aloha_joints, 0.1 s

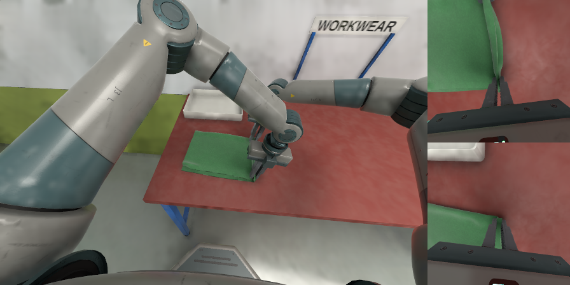R joints 98 33 -108 96 -82 69 -115, 638 -147 16, 2 13 -99, -8 -99 -13, 13. L joints 113 -12 -118 101 110 -62 96, 438 -131 18, 1 12 -99, -8 -99 -12, 8. Torso joints 597. Base. Head 5 47. Camera 134 4 521, 68 6 -73, 8 -100 0
[1.971, -0.206, -2.063, 1.766, 1.928, -1.083, 1.675, 0.06, 1.709, 0.580, -1.882, 1.673, -1.431, 1.208, -2.008, 0.10, 0.597, 0.000, 0.000, 0.000, 0.085, 0.819]

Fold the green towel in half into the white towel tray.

[1.968, -0.203, -2.068, 1.770, 1.923, -1.078, 1.678, 0.04, 1.705, 0.576, -1.883, 1.673, -1.435, 1.205, -2.004, 0.05, 0.596, 0.000, 0.000, 0.000, 0.084, 0.819]
